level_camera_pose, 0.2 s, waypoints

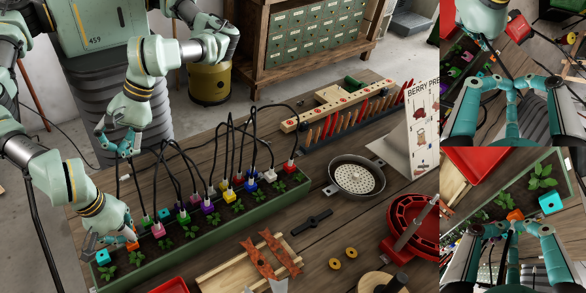R -218 677 393, 25 96 10, -80 15 58, 7, tips 0 -13 144, 9 5 143, -9 7 143. L -236 524 520, -40 88 -24, -88 -45 -17, 3, tips 0 11 133, 6 -5 131, -7 -6 133. Base. Camera 802, 0 70 72, 100 0 0
R446669348525596510420515558007t500500500i500500500m500500500 L441631380460588476412455483003t500500500i500500500m500500500 B500500500

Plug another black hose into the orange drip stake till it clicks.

R446674349524596511419514558023t500524484i471483474m530482473 L441631380460588476412455483000t500493496i494505494m509507493
